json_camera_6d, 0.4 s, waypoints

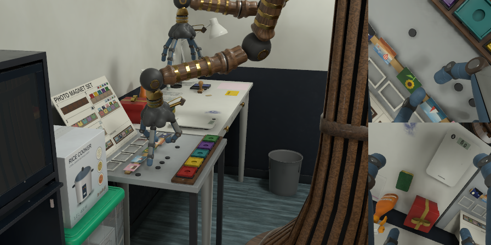R -10 -307 2043, 0 95 30, -53 26 -81, 195, tips 0 -110 179, 109 0 179, 0 109 179, -109 0 179. L -86 74 1630, 10 80 59, 96 9 -28, 28, tips 0 24 163, 143 0 160, 0 -23 163, -142 0 161. Base. Camera 631, 0 -95 -30
{"right": {"position": [-0.010, -0.307, 2.043], "rotation": [0.848, 0.159, -0.505, -0.530, 0.256, -0.809], "gripper": 0.195, "thumb": [0.000, -0.110, 0.179], "index": [0.109, 0.000, 0.179], "middle": [0.000, 0.109, 0.179], "ring": [-0.109, 0.000, 0.179]}, "left": {"position": [-0.086, 0.074, 1.630], "rotation": [0.274, -0.597, 0.754, 0.956, 0.085, -0.279], "gripper": 0.028, "thumb": [0.000, 0.024, 0.163], "index": [0.143, 0.000, 0.160], "middle": [0.000, -0.023, 0.163], "ring": [-0.142, 0.000, 0.161]}, "base": [0.000, 0.000, 0.000]}

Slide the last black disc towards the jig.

{"right": {"position": [-0.010, -0.306, 2.042], "rotation": [0.848, 0.159, -0.505, -0.529, 0.257, -0.809], "gripper": 0.195, "thumb": [0.000, -0.110, 0.179], "index": [0.109, 0.000, 0.179], "middle": [0.000, 0.109, 0.179], "ring": [-0.109, 0.000, 0.179]}, "left": {"position": [-0.095, 0.078, 1.621], "rotation": [0.272, -0.598, 0.754, 0.957, 0.088, -0.276], "gripper": 0.028, "thumb": [0.000, 0.025, 0.163], "index": [0.147, 0.000, 0.157], "middle": [0.000, -0.023, 0.163], "ring": [-0.145, 0.000, 0.158]}, "base": [0.000, 0.000, 0.000]}
